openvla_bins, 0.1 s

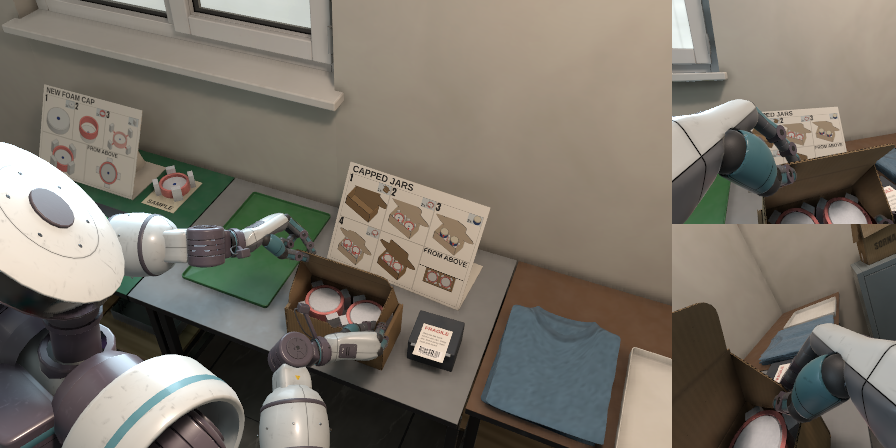R 99 250 1536, 41 -17 89, 90 19 -38, 0, tips 22 47 154, 25 67 156, 8 55 81. L -78 69 1521, 66 54 53, -38 84 -39, 0, tips 26 -50 153, 40 -66 154, 9 -53 85. Base. Camera 1376, -2 -73 -68

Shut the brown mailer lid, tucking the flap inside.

128 128 128 128 128 128 0 128 128 128 128 128 128 128 128 128 128 128 128 128 128 128 0 128 128 128 128 128 128 128 128 128 128 128 128
